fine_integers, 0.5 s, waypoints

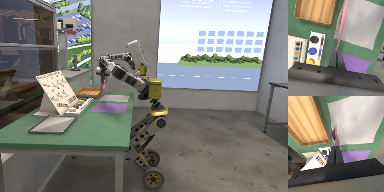R 393 -89 182, 12 30 -95, -99 0 -12, 2. L 392 118 181, 12 -29 -95, -99 0 -13, 2. Base. Camera 101 1837 460, -4 -97 -22, -100 3 5
39251,-8871,18190,-20232,19833,1824,206,39170,11825,18092,20946,-21333,4510,214,0,0,0

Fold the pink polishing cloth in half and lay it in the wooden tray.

40219,-21535,18302,-20145,19532,1228,345,40175,-828,18149,21103,-21566,5251,349,-6,1,-3
